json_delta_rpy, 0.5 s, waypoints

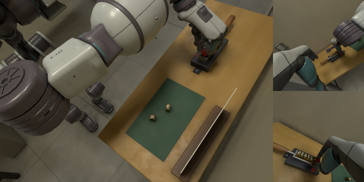R 705 359 75, 4 1 -100, 99 -11 4, 5, tips 22 40 153, 24 75 155, 9 56 78. L 538 526 253, 0 0 -100, -100 0 0, 119, tips 21 14 152, 30 -128 154, 6 -130 154. Camera 851 -45 582, -41 26 -87, 76 62 -18

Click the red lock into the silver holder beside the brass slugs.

{"right": {"position": {"x": 1.8, "y": -0.2, "z": -6.1}, "rotation": {"roll": -0.2, "pitch": 0.4, "yaw": 0.5}, "grip": 0.00, "thumb": {"thumb_x": 0.9, "thumb_y": 12.7, "thumb_z": -3.0}, "index": {"index_x": 1.7, "index_y": -13.1, "index_z": -4.6}, "middle": {"middle_x": 0.0, "middle_y": 0.0, "middle_z": -0.1}}, "left": {"thumb": {"thumb_x": -0.1, "thumb_y": -0.3, "thumb_z": 0.1}, "index": {"index_x": -0.1, "index_y": -0.9, "index_z": 0.3}}}
